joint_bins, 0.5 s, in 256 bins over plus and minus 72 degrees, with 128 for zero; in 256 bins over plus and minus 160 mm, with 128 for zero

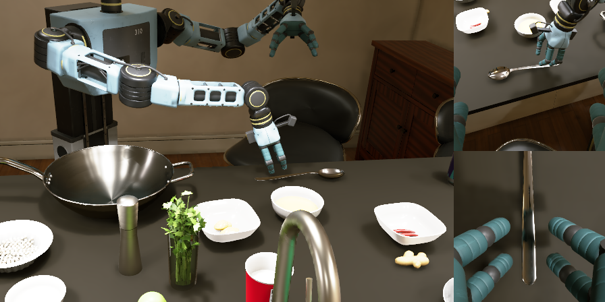R joints 78 -3 -84 45 -105 65 -83, 623 66 51, 27 23 -93, 66 -75 0, 31, tips 19 -24 131, 19 24 131, -19 24 131, -19 -24 131. L joints 43 62 -6 96 -74 85 -130, 523 308 324, 45 -70 -55, -87 -49 -8, 112, tips 19 66 131, 19 -66 131, -19 -66 131, -19 66 131. Torso joints 767. Camera 1180 -1054 671, -49 76 -43, 83 56 5

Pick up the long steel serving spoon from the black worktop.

126 124 128 121 129 126 124 72 128 128 128 128 128 128 128 128 128 128 128 128 128 128 128 128 128 128 128 255 128 128 128 128 128 128 128 128 128 128 128 128 128
